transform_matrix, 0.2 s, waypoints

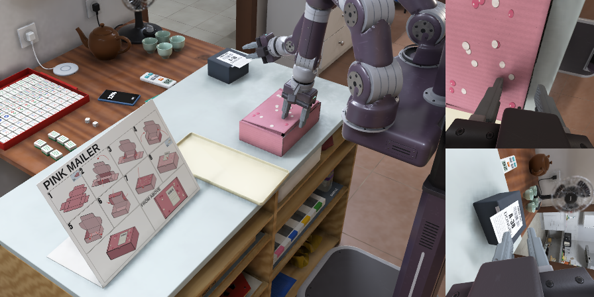R 670 -198 137, 90 -8 -43, 43 -4 90, 26. L 348 27 93, 13 0 -99, -99 0 -13, 53. Base. Camera -316 1322 1074, 47 -64 -61, -81 -59 -1
right matrix: 0.092 0.429 0.899 0.670 0.996 -0.040 -0.083 -0.198 0.001 0.903 -0.431 0.137; gripper: 0.026
left matrix: -0.002 -0.992 0.125 0.348 -1.000 0.001 -0.004 0.027 0.004 -0.125 -0.992 0.093; gripper: 0.053
base: 0.000 0.000 0.000

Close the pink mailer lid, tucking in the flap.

right matrix: 0.092 0.429 0.899 0.671 0.996 -0.040 -0.083 -0.198 0.000 0.903 -0.431 0.136
left matrix: -0.001 -0.999 0.035 0.348 -1.000 0.001 -0.003 0.027 0.003 -0.035 -0.999 0.086; gripper: 0.057
